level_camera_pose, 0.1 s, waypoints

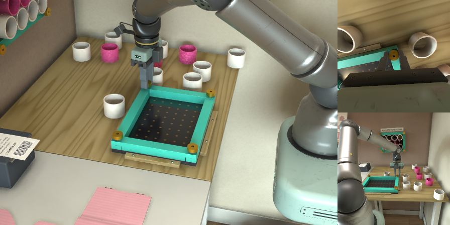R -46 695 1206, 0 100 0, 38 0 93, 25. Camera 747, 1 55 83, 100 -3 0
R489674551500600500538500593025

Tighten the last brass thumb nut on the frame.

R489674552500600500537500593035
